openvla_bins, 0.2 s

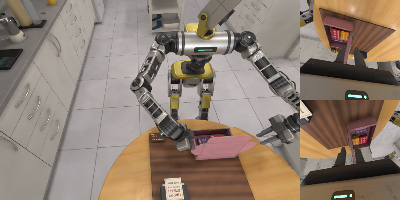R 185 198 779, 56 49 67, -7 -78 63, 26. L 504 175 784, -50 57 65, 7 78 -63, 26. Base. Camera 1702, -3 -63 -78

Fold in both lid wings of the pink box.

128 129 127 128 128 128 60 128 128 128 128 128 128 61 128 128 128
